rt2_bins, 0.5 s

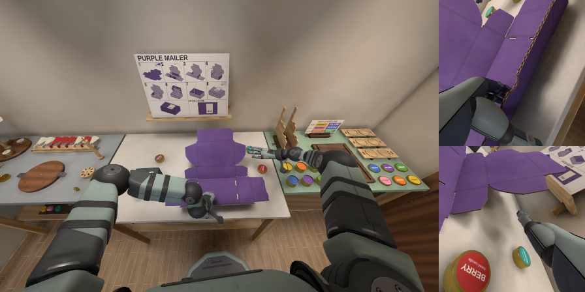R 590 -295 46, 17 20 -96, 62 74 27, 24, tips 47 87 63, 22 118 85, 4 129 86, -15 122 82. L 374 7 21, -12 6 -99, -92 37 14, 80, tips 13 7 104, 18 -86 105, 3 -86 105, -10 -86 102. Base. Camera 129 -9 725, 66 -8 -75, -11 -99 0

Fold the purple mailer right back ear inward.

0 93 119 127 97 151 166 180 128 128 128 128 128 128 128 128 128 128 128 128 128 128 127 128 128 128 0 128 128 128 128 128 128 128 128 128 128 128 128 128 128 128
